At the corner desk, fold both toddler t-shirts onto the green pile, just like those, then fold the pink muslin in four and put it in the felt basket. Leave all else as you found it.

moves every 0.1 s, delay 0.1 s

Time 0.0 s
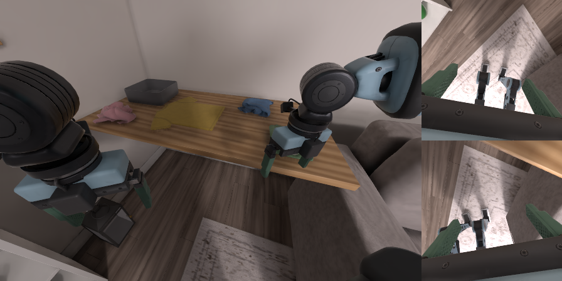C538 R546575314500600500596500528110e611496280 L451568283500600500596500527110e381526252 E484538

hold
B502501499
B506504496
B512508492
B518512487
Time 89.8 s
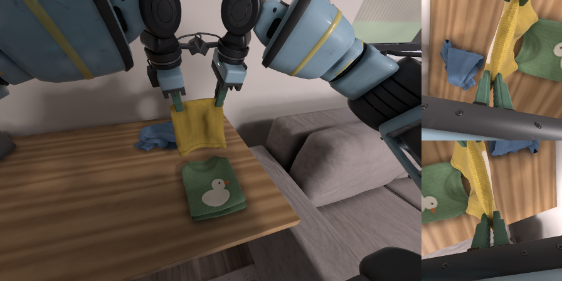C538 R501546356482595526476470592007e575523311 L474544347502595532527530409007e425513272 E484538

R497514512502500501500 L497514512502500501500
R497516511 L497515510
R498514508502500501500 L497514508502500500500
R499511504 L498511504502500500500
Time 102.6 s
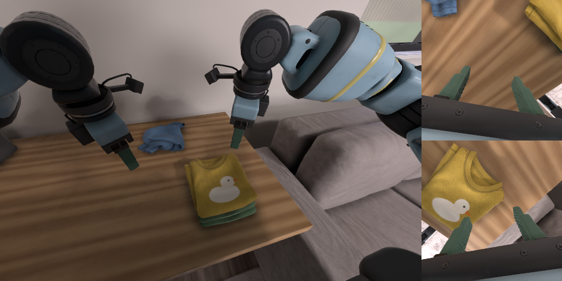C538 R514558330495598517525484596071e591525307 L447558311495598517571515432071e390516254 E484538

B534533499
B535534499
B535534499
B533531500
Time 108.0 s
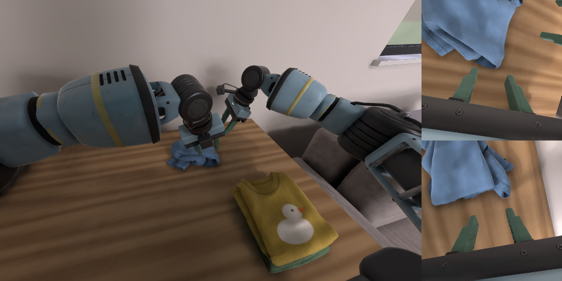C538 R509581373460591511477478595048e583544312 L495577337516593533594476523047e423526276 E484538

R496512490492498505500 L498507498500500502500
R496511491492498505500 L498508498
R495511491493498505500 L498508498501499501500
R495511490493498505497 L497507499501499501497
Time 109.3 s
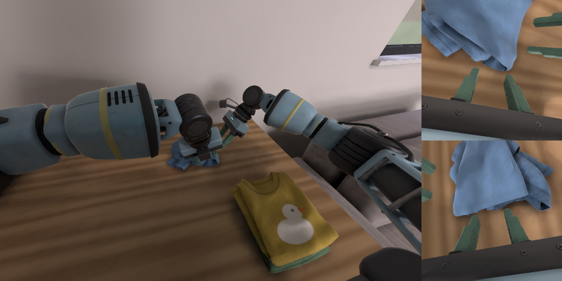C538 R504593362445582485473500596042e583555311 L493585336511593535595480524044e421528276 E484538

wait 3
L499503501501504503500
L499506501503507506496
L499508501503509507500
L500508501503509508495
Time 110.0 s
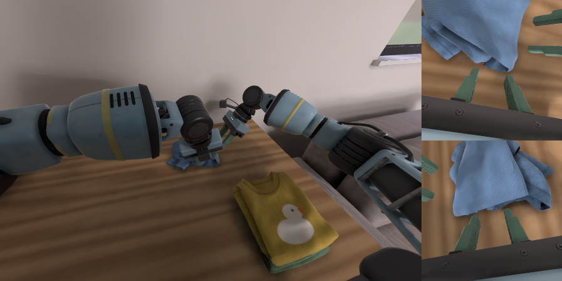C538 R504593362445582485473500596042e583555311 L493586336509593536597483518043e422528276 E484538

L500508502503509508500
L500507502503509507500
L499507502503509507500
L499508502503508507500
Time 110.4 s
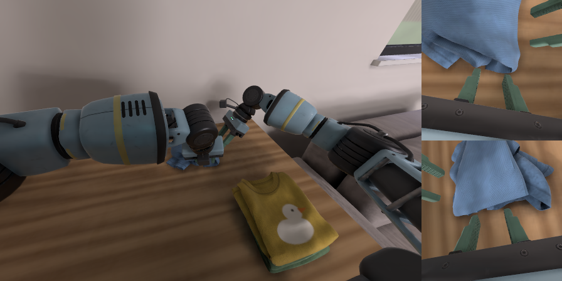C538 R504593362445582485473500596042e583555311 L492590337504592540600494504038e424528277 E484538

L499508503502505504500
L500508503501502501497
L499508503
L500508503
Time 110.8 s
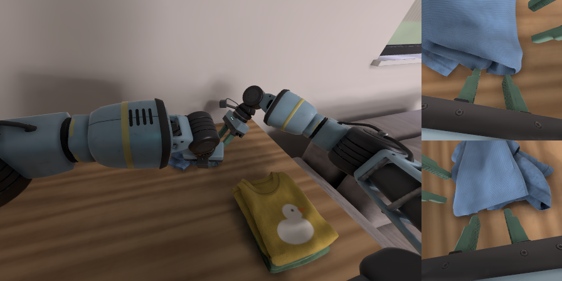C538 R504593362445582485473500596042e583555311 L492593338502591542600500496036e425529277 E484538

L500508504
L500509504e503503501
L500509504e504502501
L501507504
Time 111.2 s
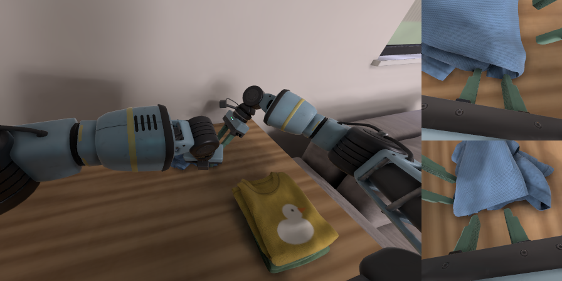C538 R504593362445582485473500596042e583555311 L492597339502591542600500496035e426531278 E484538

L500504503
hold
hold
L500501500
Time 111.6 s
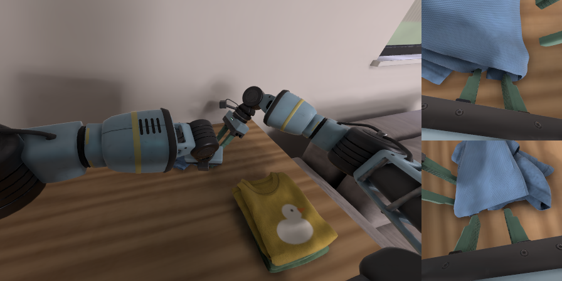C538 R504593362445582485473500596042e583555311 L492599341502591542600500496035e427533278 E484538

hold
hold
L500502500
L500503500
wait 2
L500497500
L500492501
L500492507
R500500500 L500496511
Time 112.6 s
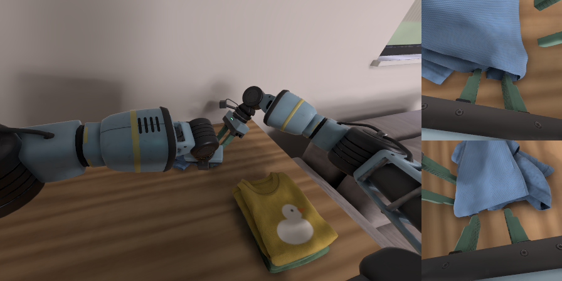C538 R504593362445582485473500596042e583555311 L492598341502591542600500496035e427532278 E484538

L500501508
L500504503
L500507500
L500508500
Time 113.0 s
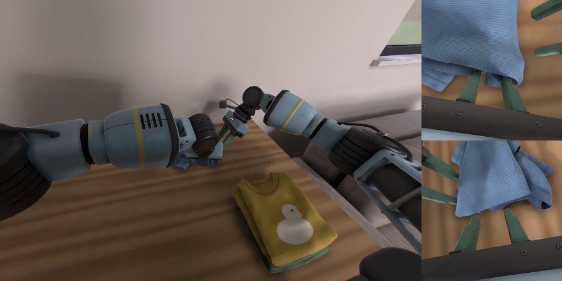C538 R504593362445582485473500596042e583555311 L492598344502591542600500496035e428533278 E484538

L500505500
hold
hold
L499504495
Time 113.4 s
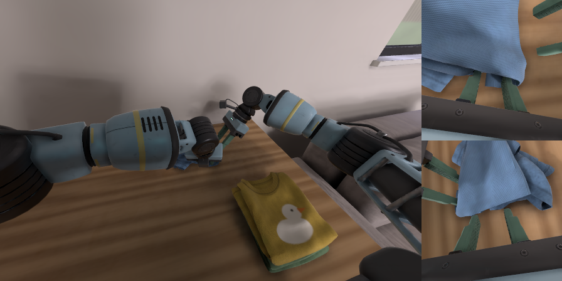C538 R504593362445582485473500596042e583555311 L492599344502590543600499496035e428534279 E484538

L499504490
L499504489
L500504490499500501490
L501504492499500501490e501497500
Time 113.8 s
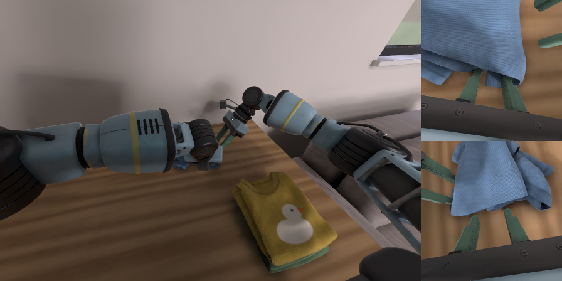C538 R504593362445582485473500596042e583555311 L492599341502590543600499496035e426533278 E484538

L502504493499500501490e500496499
L502504494
L503504494499500501490
L504504495499500500490
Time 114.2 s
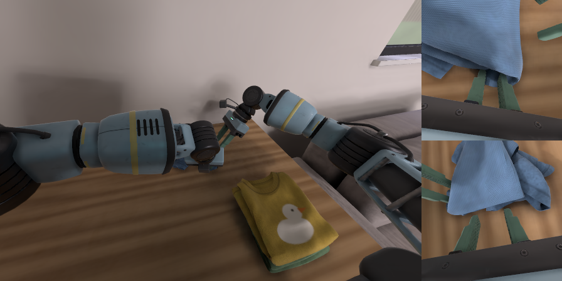C538 R504593362445582485473500596042e583555311 L493598338502590543600500497012e427531278 E484538

L503504496499500500496
L503504496
L503504497499500501495
L503504497
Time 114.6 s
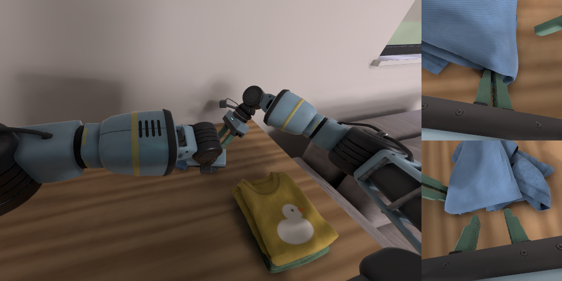C538 R504593362445582485473500596042e583555311 L495598337501590543600500497002e427531278 E484538

L502504498
hold
hold
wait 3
R503496501500500499500 L500493494498498499500
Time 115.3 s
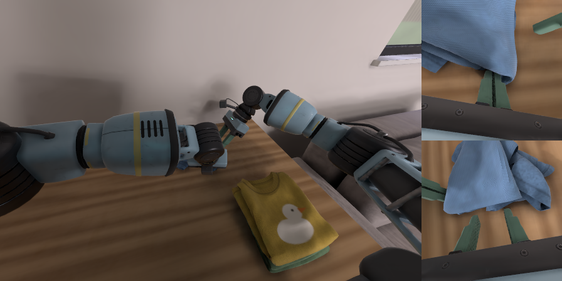C538 R504593362445582485473500596042e583555311 L495598337501590543600500497002e428531278 E484538

R505492501500500497500 L498482490497496497500
R506490501501500496500 L495475489498495497500
R505490500501500496500e500495500 L493476488498494497500e489484495
R505491500501500496500e501489501 L493478488497494497500e490485494
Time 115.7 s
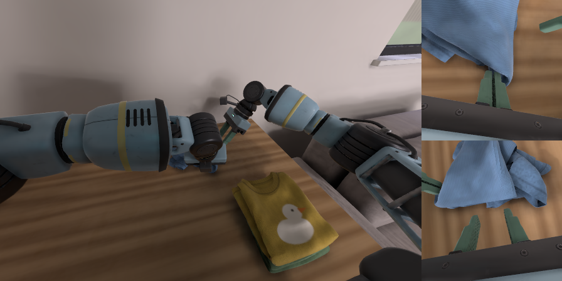C538 R506589363448584486473500596042e583553311 L493591332502592540600497503002e425528277 E484538

R503493500501500496500 L493481488497495497500e490488495
R502494500501500496500 L492483488498496497500
R500495499502499495500 L490485487498496497500
R500495499502499494500 L489486486497496498500
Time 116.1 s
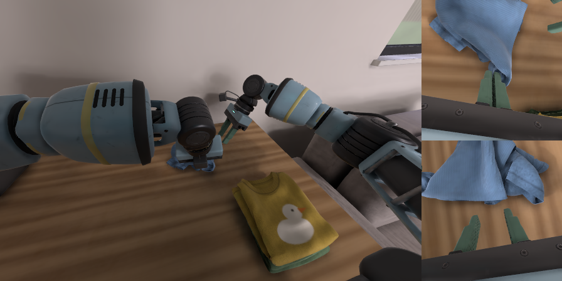C538 R508586363454588487473500596042e583549312 L490582327503593537599492510002e420522274 E484538

R500495500501500494500 L489486485497496498500
R500495500501501495500 L488487485498496498500
R500495499502500494500 L487488485498497497500
R500496499502500494500 L486489484498497497500
